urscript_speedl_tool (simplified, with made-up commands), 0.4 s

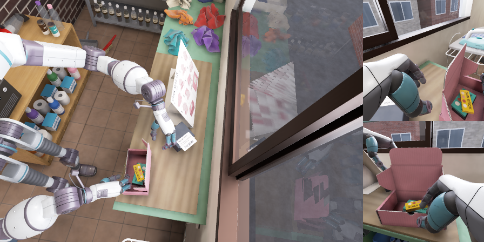R -176 1034 185, 27 80 53, 96 -20 -18, 17, tips 21 37 153, 30 79 154, 7 68 145. L -4 948 343, -18 90 -39, -78 11 62, 49, tips 21 -23 153, 30 -92 154, 6 -92 154. Base. Camera 1949, 10 90 43, 99 -11 0

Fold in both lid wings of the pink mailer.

right: speedl(in_tool([-0.002, 0.013, 0.037, 0.07, 0.03, -0.09]), a=5)
right: rq_move(219)
right: set_thumb([0.000, 0.010, 0.000])
right: set_index([0.000, -0.008, 0.000])
right: set_middle([0.000, -0.007, -0.001])
left: speedl(in_tool([-0.009, 0.052, -0.017, 0.21, -0.09, -0.21]), a=5)
left: rq_move(151)
left: set_thumb([0.000, 0.000, 0.000])
left: set_index([0.000, 0.000, 0.000])
left: set_middle([0.000, 0.000, 0.000])
set_base([0.000, 0.000, 0.000])
